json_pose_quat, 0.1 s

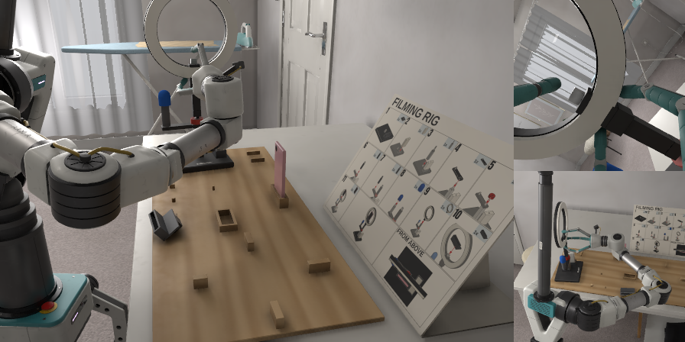R 501 161 266, -36 93 -1, 1 0 -100, 68, tips 0 -57 199, 29 15 201, -26 17 199. Base. Camera 707 -1001 476, -3 92 -39, 100 4 0
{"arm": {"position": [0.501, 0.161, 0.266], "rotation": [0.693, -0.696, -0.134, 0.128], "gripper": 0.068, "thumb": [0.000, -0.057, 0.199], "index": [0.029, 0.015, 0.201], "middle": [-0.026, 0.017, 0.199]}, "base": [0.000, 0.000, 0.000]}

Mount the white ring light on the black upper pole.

{"arm": {"position": [0.499, 0.162, 0.267], "rotation": [0.693, -0.696, -0.135, 0.128], "gripper": 0.051, "index": [0.021, 0.008, 0.199], "middle": [-0.019, 0.014, 0.199]}}
